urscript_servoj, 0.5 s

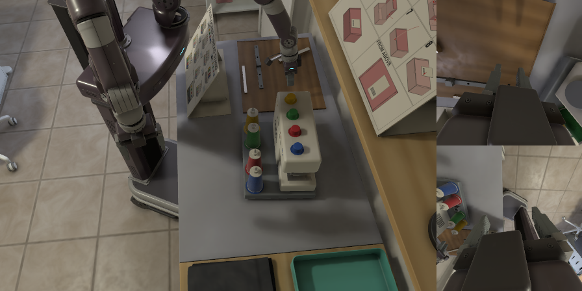R joints 43 -9 27 123 1 39 6, 248 -363 377, 1 0 -100, -77 -64 -1, 94. L joints 15 50 44 58 0 21 10, 512 305 105, 12 3 -99, 42 -91 2, 35. Torso joints 828. Base. Camera 696 -778 1226, -25 49 -83, 92 39 -5
servoj([0.7574, -0.1597, 0.4674, 2.1493, 0.0103, 0.6810, 0.1097]) # right
rq_move(0) # right
servoj([0.2542, 0.8685, 0.7705, 1.0051, 0.0073, 0.3672, 0.1697]) # left
rq_move(159) # left
set_torso([0.828])
set_base([0.000, 0.000, 0.0000])

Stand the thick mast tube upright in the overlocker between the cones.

servoj([0.7579, -0.1604, 0.4676, 2.1502, 0.0086, 0.6807, 0.1106]) # right
servoj([0.3321, 1.1146, 0.6378, 0.8032, 0.0043, 0.4460, 0.1704]) # left
set_base([0.000, 0.000, -0.0001])
